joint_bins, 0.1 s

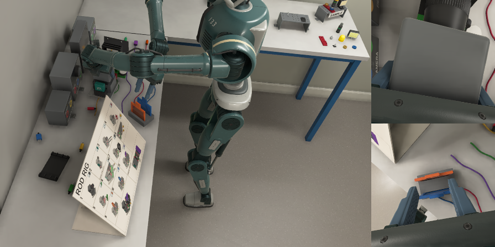R joints 100 -6 -111 99 -107 53 62, 366 172 152, 26 34 -90, 79 -61 0, 47. L joints 91 13 -121 57 -41 55 105, 562 25 102, -8 -45 -89, -99 17 0, 82. Torso joints 494. Base. Camera 244 1196 1226, -5 -63 -77, -99 -5 10

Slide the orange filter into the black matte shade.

125 126 126 125 126 127 127 109 128 128 128 128 128 128 128 160 128 128 128 128
